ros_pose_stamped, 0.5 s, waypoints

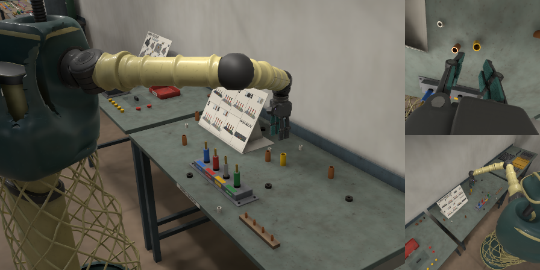R 647 -649 159, -1 1 -100, -40 -92 0, 44. Base. Camera -858 -1429 957, 71 56 -43, 60 -80 -5
pose: {position: {x: 0.6468, y: -0.6489, z: 0.1591}, orientation: {x: -0.979, y: 0.206, z: 0.004, w: 0.002}}
gripper: {position: 0.0438}
base: {forward: 0.0000, left: 0.0000, turn_left: 0.000}

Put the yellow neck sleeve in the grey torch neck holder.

pose: {position: {x: 0.6637, y: -0.6635, z: 0.0874}, orientation: {x: -0.979, y: 0.206, z: 0.002, w: -0.001}}
gripper: {position: 0.0453}
base: {forward: 0.0001, left: 0.0000, turn_left: 0.000}
